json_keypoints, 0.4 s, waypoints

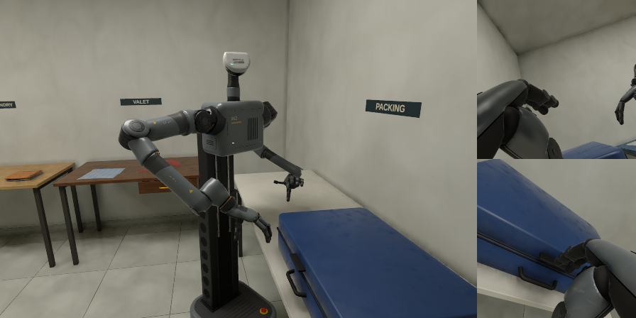R 433 -249 212, 13 10 -99, 78 60 17, 96, tips 16 -13 122, 29 106 123, 6 107 124, -18 106 121. L 271 181 224, 54 -75 -38, -43 15 -89, 96, tips 17 13 122, 29 -105 124, 6 -107 125, -18 -107 121. Base. Camera 1067 -859 723, -73 64 -25, 66 75 -2
{"right": {"points": [416.5, -260.9, 330.5, 387.4, -283.7, 202.4, 477.8, -213.7, 221.9], "thumb": [16.4, -12.6, 121.9], "index": [29.1, 105.9, 123.1], "middle": [5.6, 107.2, 124.4], "ring": [-17.9, 106.3, 120.6]}, "left": {"points": [206.1, 271.1, 269.8, 246.5, 189.7, 172.2, 295.9, 172.8, 275.8], "thumb": [17.2, 12.7, 121.6], "index": [28.9, -104.6, 124.0], "middle": [5.6, -107.3, 124.8], "ring": [-18.0, -107.0, 121.2]}, "base": [0.0, 0.0, 0.000]}

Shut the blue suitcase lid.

{"done": true}
